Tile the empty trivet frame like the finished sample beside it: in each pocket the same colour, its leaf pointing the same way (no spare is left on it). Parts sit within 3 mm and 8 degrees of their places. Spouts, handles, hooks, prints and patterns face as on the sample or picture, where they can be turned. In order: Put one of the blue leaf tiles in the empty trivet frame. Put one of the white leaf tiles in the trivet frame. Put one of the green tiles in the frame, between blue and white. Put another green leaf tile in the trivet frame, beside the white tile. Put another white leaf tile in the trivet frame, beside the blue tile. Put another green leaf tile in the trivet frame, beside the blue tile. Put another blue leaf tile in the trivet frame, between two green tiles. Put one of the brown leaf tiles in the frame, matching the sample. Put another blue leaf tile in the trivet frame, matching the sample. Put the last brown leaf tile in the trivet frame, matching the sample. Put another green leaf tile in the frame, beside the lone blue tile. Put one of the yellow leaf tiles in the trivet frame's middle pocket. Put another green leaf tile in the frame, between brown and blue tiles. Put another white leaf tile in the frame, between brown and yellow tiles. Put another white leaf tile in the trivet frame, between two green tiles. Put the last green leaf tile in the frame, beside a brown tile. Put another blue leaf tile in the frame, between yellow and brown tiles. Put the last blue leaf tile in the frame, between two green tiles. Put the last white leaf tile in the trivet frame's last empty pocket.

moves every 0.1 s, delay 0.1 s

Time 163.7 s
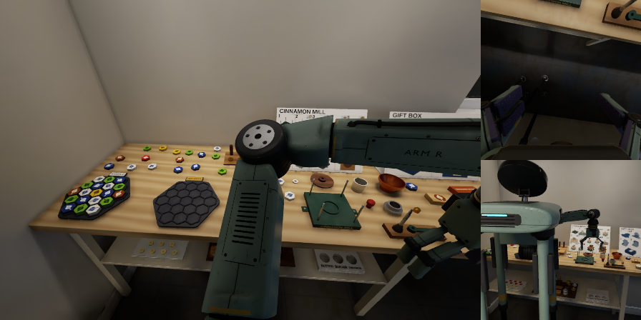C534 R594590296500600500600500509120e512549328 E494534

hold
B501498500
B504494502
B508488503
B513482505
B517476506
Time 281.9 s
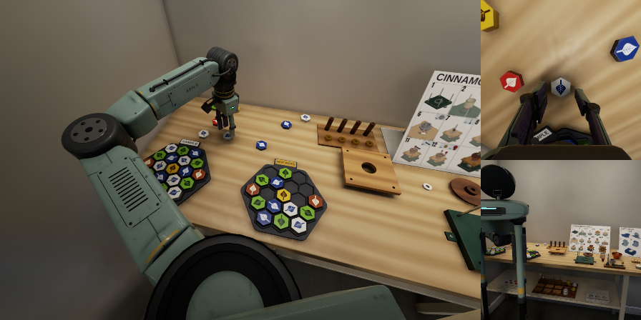C552 R488624385501600500559500419050e433569313 E490552

R501515500
R500513500
R500508500
R500505500
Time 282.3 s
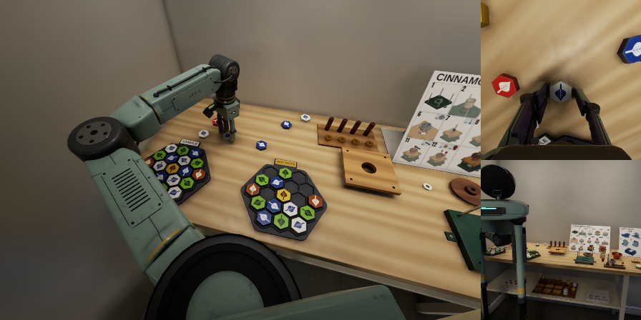C552 R488629385500600500559500419051e434571313 E490552

hold
hold
R500500500500500500480
hold
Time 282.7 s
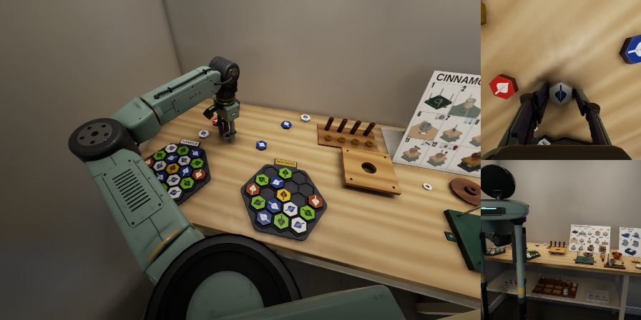C552 R488630385500600500559500419050e434572313 E490552

hold
hold
hold
hold
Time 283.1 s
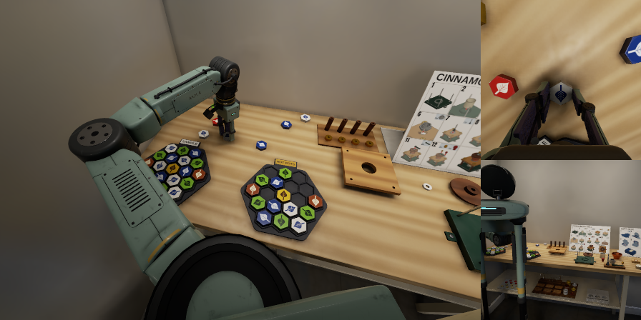C552 R488630385500600500559500419040e434572313 E490552

R500498500
R501493499
R502486496
R506479488500497500500e497485495
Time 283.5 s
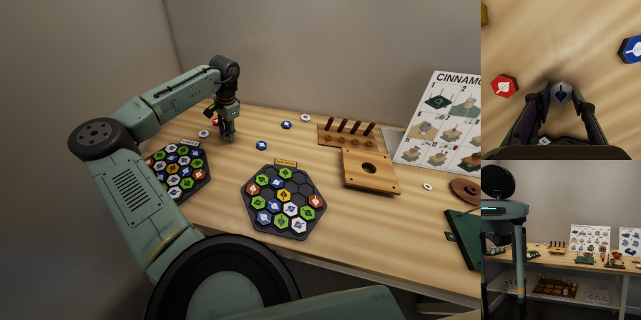C552 R488627384500600500559500419039e433570313 E490552

R511476478500494500500
R518478466500490500500
R522483456499487499500
R526491450499485499500e491491488
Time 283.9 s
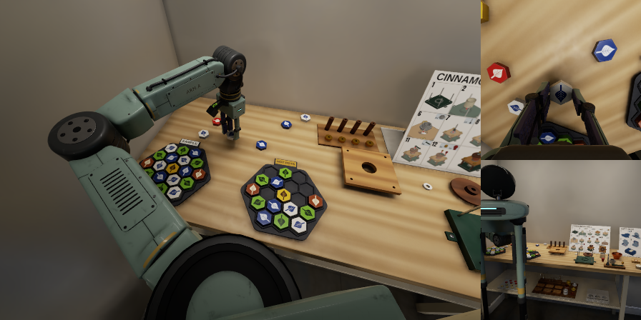C552 R495618372500600501569501428039e430565309 E490552

R526497449499485500500e493491490
R527500448499484500500e495491492
R526500449499484499500e497493494
R527500449499484499500e499493497
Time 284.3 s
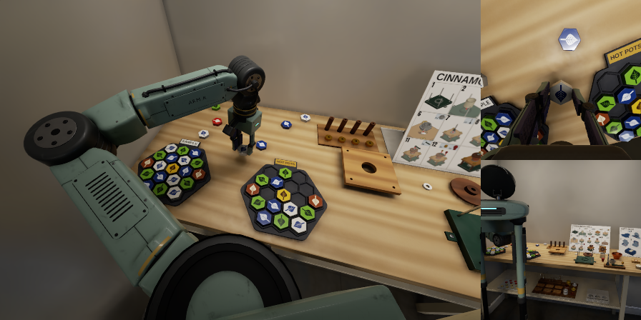C552 R506617351500600501583501445039e428561305 E490552

R527501449499484499500e502493500
R527502449499484500500e505490503
R526503450499484500500e506490505
R522505458499486499500e508492506
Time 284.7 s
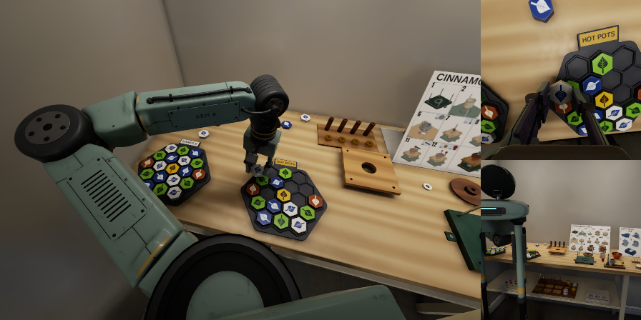C552 R516618330499600501594501465039e429557306 E490552

R518507467499488499500
R512508479499491499500
R506507489500494500500
R502504496500497500500
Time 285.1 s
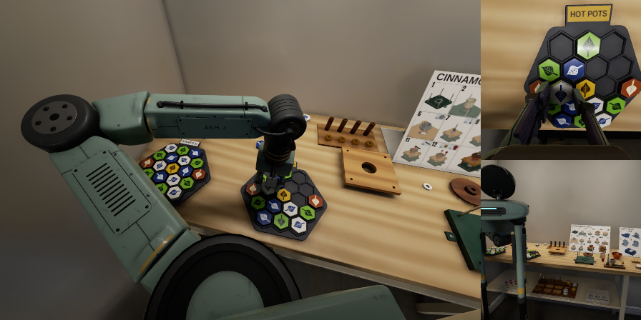C552 R521621321500600500597500478039e432555308 E490552

hold
hold
hold
R500507500
R500513499
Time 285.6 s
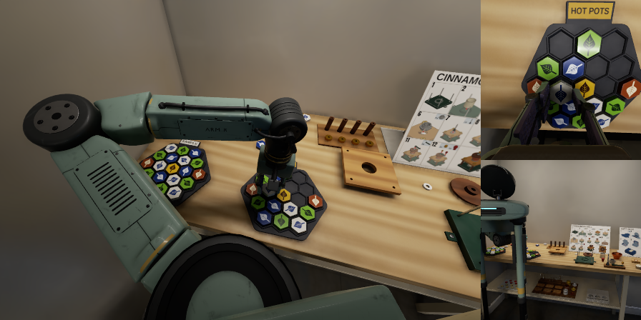C552 R521621320500600500598500479039e432555308 E490552

R500512499
R500506499
hold
R500501500500500500511
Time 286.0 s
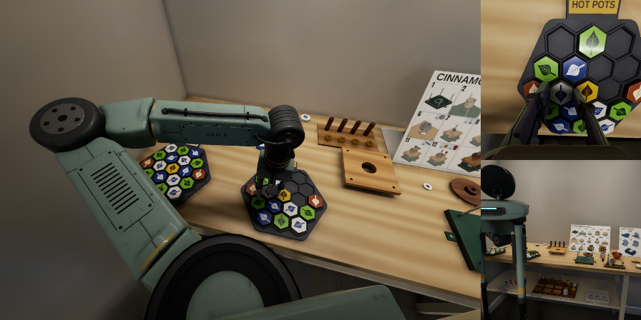C552 R521625320500600500598500479039e432557309 E490552

hold
hold
hold
R500500501
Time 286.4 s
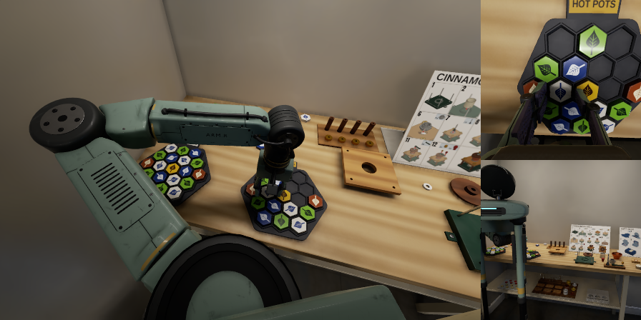C552 R521625320500600500598500479050e432558309 E490552

R498495503
R495489507
R487485515500502500500
R479485524500504500500
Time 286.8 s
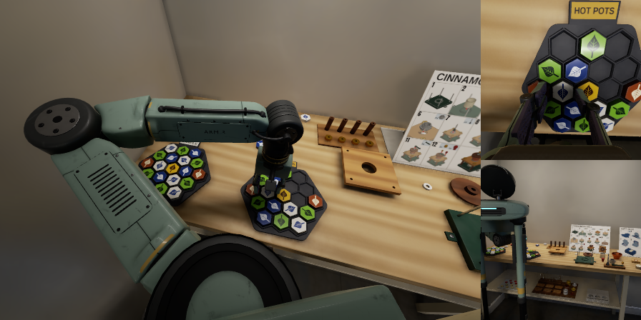C552 R520623322500600500598500478050e431557308 E490552

R470489535500507500500e484502481
R464493541500509500500
R461497545500510500500
R462500544500510500500
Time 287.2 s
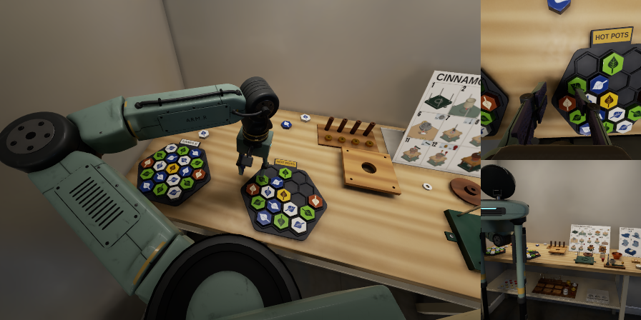C552 R506618338501600500594499467050e424560299 E490552

R461501546500511501500e493508493
R461500545501511501500e497504496
R461500545501511501500e498506499
R462500545501511500500e500507502
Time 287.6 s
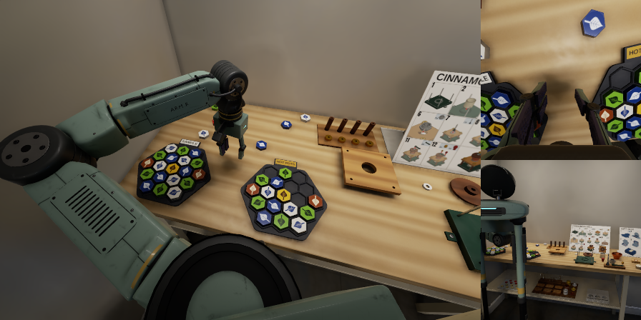C552 R491618355500600499589499454050e422562297 E490552

R462500545501511500500e503506506
R461501545501511501500e505503508
R462502545501511501500e507504511
R463504544501511501500e509505514
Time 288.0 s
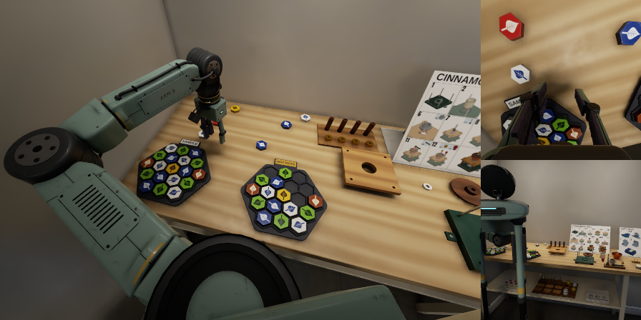C552 R474619375500600499580499440050e423565300 E490552

R470507537501510500500e508506512
R476510529501508501500
R486510518501506501500
R494508509501504501500
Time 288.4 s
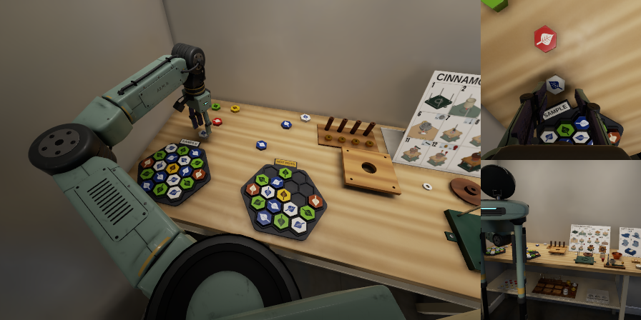C552 R464622386501600499573499431050e426567304 E490552

R499505503
hold
hold
hold
